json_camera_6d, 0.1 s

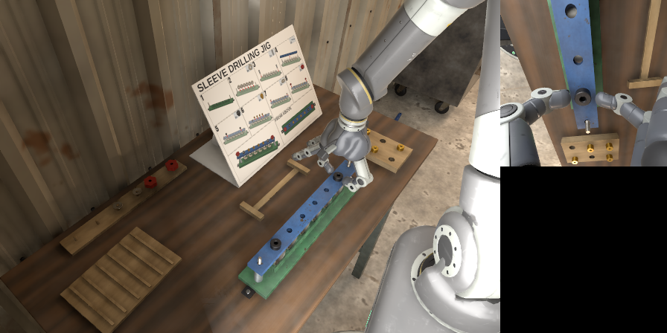R 220 27 999, -2 70 72, -65 -55 52, 33, tips 0 -30 158, 30 116 164, 0 27 160, -30 122 159. Base. Camera 816, 2 -70 -72
{"arm": {"position": [0.220, 0.027, 0.999], "rotation": [-0.759, 0.457, -0.463, -0.650, -0.553, 0.520], "gripper": 0.033, "thumb": [0.000, -0.030, 0.158], "index": [0.030, 0.116, 0.164], "middle": [0.000, 0.027, 0.160], "ring": [-0.030, 0.122, 0.159]}, "base": [0.000, 0.000, 0.000]}

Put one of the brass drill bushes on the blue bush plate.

{"arm": {"position": [0.222, 0.019, 0.995], "rotation": [-0.759, 0.457, -0.463, -0.650, -0.553, 0.521], "gripper": 0.034, "thumb": [0.000, -0.029, 0.158], "index": [0.030, 0.121, 0.161], "middle": [0.000, 0.027, 0.160], "ring": [-0.030, 0.125, 0.157]}, "base": [0.000, 0.000, 0.000]}
